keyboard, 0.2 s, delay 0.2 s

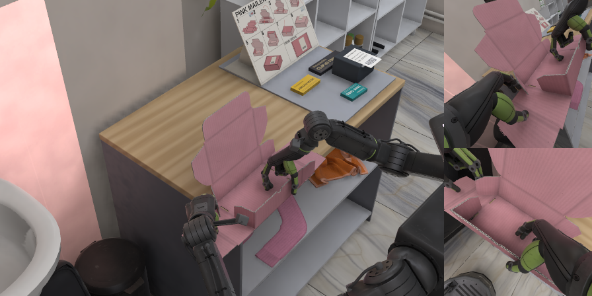R 155 1148 1132, 4 92 -38, -84 23 48, 64, tips 15 7 125, 24 87 125, 6 85 123, -10 40 66, -22 39 60. L -39 1136 1005, 14 92 36, 17 33 -93, 52, tips 15 -13 125, 24 -81 125, 7 -80 125, -10 -40 66, -21 -39 60. Base. Camera 1175, -1 66 75, 100 1 0

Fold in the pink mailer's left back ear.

R> z13 L> d13 r1 w15 e4 j7 x1 index 0 1 0
